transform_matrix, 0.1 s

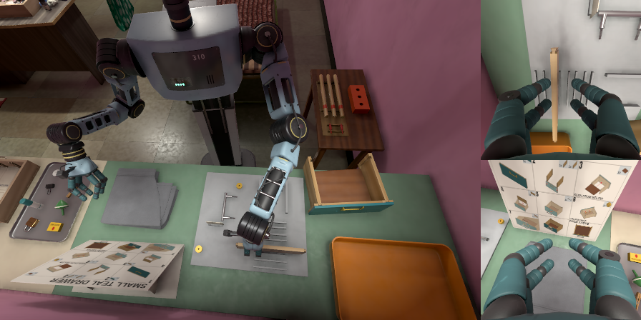R 409 -402 261, 64 6 -77, 9 -100 0, 22, tips 18 -19 131, 19 19 131, -19 19 131, -19 -19 131. L 585 147 151, 0 0 -100, -99 14 0, 29, tips 19 23 131, 19 -22 131, -19 -23 131, -19 23 131. Base. Camera 693 144 947, -48 -3 -88, 6 100 -6
right matrix: 0.763 0.086 0.641 0.409 0.065 -0.996 0.057 -0.402 0.643 -0.002 -0.766 0.261; gripper: 0.022; thumb: 0.018 -0.019 0.131; index: 0.019 0.019 0.131; middle: -0.019 0.019 0.131; ring: -0.019 -0.019 0.131
left matrix: -0.138 -0.990 -0.001 0.585 -0.990 0.138 0.001 0.147 -0.001 0.001 -1.000 0.151; gripper: 0.029; thumb: 0.019 0.023 0.131; index: 0.019 -0.022 0.131; middle: -0.019 -0.023 0.131; ring: -0.019 0.023 0.131
base: 0.000 0.000 0.000

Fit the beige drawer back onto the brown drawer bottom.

right matrix: 0.763 0.086 0.641 0.410 0.067 -0.996 0.054 -0.400 0.643 0.002 -0.766 0.262; gripper: 0.023; thumb: 0.019 -0.019 0.132
left matrix: -0.138 -0.990 0.000 0.585 -0.990 0.138 -0.004 0.149 0.004 0.000 -1.000 0.150; index: 0.019 -0.023 0.131
base: 0.004 -0.015 -0.018
